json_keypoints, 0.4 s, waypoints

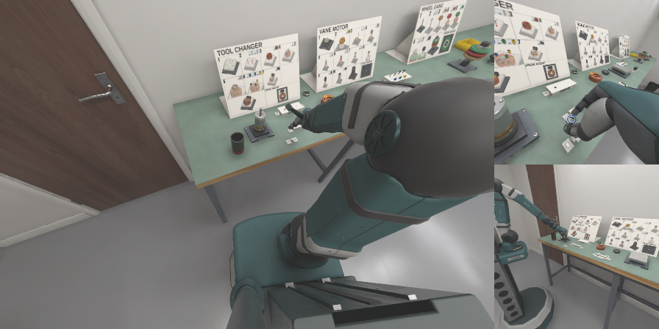R 506 -82 962, 34 32 -88, 69 -73 0, 9, tips 15 28 124, 16 60 125, 7 44 64. Base. Camera 7 166 1483, 52 -5 -85, -10 -99 0
{"arm": {"points": [465.2, -120.8, 1068.3, 496.2, -71.7, 962.3, 516.2, -92.8, 962.4], "thumb": [15.3, 28.2, 124.2], "index": [15.8, 60.4, 125.5], "middle": [6.6, 44.1, 63.7]}, "base": [0.0, 0.0, 0.000]}

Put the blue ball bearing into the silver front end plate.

{"arm": {"points": [504.9, -59.3, 1136.8, 531.6, -8.5, 1031.0, 547.4, -20.7, 1031.0], "thumb": [15.6, 35.8, 122.9], "index": [16.9, 52.5, 123.2], "middle": [6.6, 45.0, 63.1]}}
